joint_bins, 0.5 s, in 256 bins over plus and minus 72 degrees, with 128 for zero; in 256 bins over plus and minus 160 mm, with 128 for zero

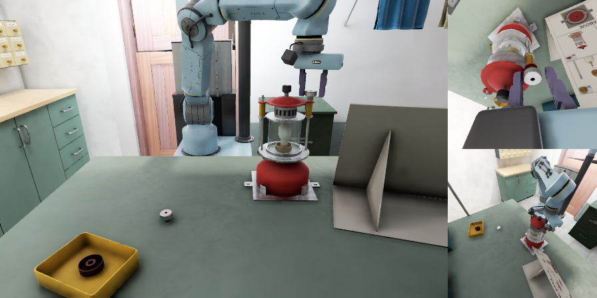R joints -5 33 59 74 -62 106 -131, 473 328 260, 1 0 -100, 38 92 0, 34. Torso joints 391. Base. Camera 1184 180 405, -92 -7 -39, -6 100 -3

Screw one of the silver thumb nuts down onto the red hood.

125 125 122 129 134 124 185 61 128 128 128 128
